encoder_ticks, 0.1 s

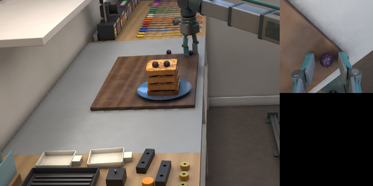R joints 41 97 129 129 0 -97 2, 592 -464 883, 0 0 -100, -68 -73 0, 40. Torso joints 535. Base. Camera 446 1508 1538, 18 -90 -39, -98 -15 -10
2509,3150,129,129,2046,948,2076,40,535,0,0,2048

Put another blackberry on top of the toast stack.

2509,3150,129,129,2046,947,2076,19,535,0,0,2048
